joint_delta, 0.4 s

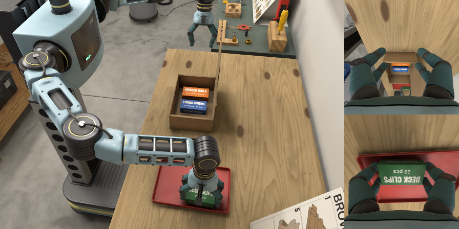R joints 80 48 -89 60 -93 81 14, 575 -383 876, 0 0 -100, -100 4 0, 89, tips 19 -53 131, 19 53 131, -19 52 131, -19 -52 131. L joints 72 52 -56 94 -90 102 41, 502 243 1020, 0 -21 -98, 100 3 0, 63, tips 19 40 131, 19 -40 131, -19 -40 131, -19 40 131. Torso joints 691. Base. Camera 575 -799 1675, -14 67 -73, 98 18 -2

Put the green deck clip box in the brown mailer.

R514504503508501517504480t500520500i500469499m500469499r500530499 L500500500500500500500501t500500500i500500500m500500500r500500500 B500500500
